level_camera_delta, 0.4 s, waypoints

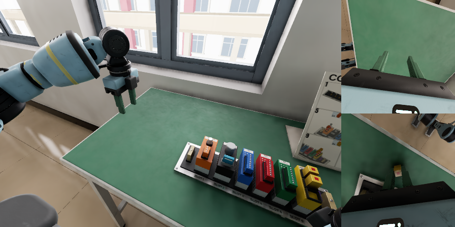R 288 411 64, -1 100 -1, -96 -1 -28, 18. L -153 291 436, 0 100 1, 43 -1 90, 53. Base. Camera 439, 0 60 80, 100 0 0

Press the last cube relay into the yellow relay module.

R501482500500500500482 L500500500
